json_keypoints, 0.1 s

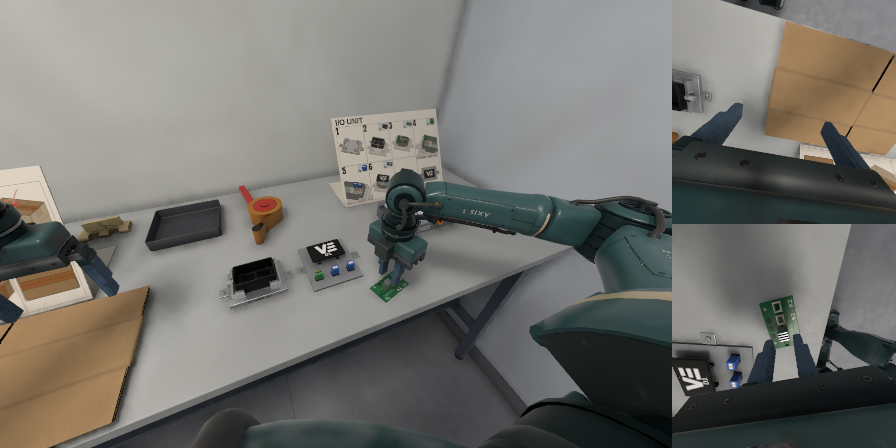R 393 -276 55, -1 0 -100, -95 -30 1, 26. L 464 274 158, 0 0 -100, 0 100 0, 110. Base. Camera 110 -32 469, 73 -29 -61, -37 -93 0
{"right": {"points": [393.9, -275.1, 174.6, 414.9, -268.9, 54.4, 371.1, -282.5, 54.8]}, "left": {"points": [464.0, 273.7, 278.1, 464.0, 338.7, 158.0, 464.0, 208.7, 158.1]}, "base": [0.0, 0.0, 0.000]}

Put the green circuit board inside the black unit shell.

{"right": {"points": [393.8, -275.6, 155.8, 414.7, -269.3, 35.5, 370.9, -283.0, 36.0]}, "left": {"points": [464.2, 273.9, 277.8, 464.2, 338.9, 157.8, 464.2, 208.9, 157.9]}}
